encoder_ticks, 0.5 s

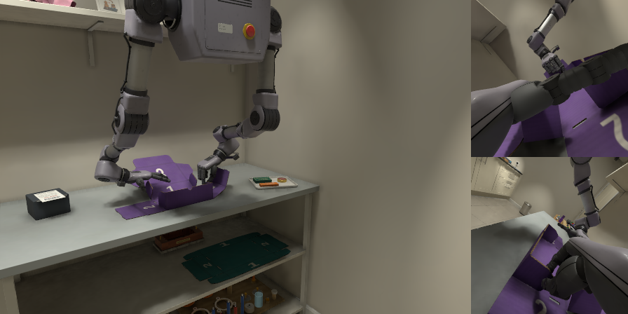R joints -13 -5 91 45 -82 -99, 267 -88 50, 1 21 -98, 0 98 21, 0, tips 15 38 124, 21 51 125, 5 45 63, -12 42 56, -28 40 51. L joints 10 6 53 74 -81 -116, 354 115 31, 2 -48 -88, -3 88 -48, 96, tips 122 -1 32, 28 -127 113, 5 -132 118, -18 -127 113, -43 -116 92. Torso joints 678. Base. Camera -894 579 461, 79 -57 -21, -58 -81 0
1905,1991,3079,2558,1115,917,0,15,38,124,21,51,125,5,45,63,-12,42,56,-28,40,51,2162,2114,2650,2888,1126,732,96,122,-1,32,28,-127,113,5,-132,118,-18,-127,113,-43,-116,92,678,0,0,2048

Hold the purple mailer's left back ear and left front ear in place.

1905,1992,3076,2558,1116,915,0,15,46,121,20,42,121,5,45,63,-12,42,56,-27,40,51,2157,2112,2612,2893,1140,691,96,122,-1,32,28,-127,113,5,-132,118,-18,-127,113,-43,-117,92,678,0,0,2048
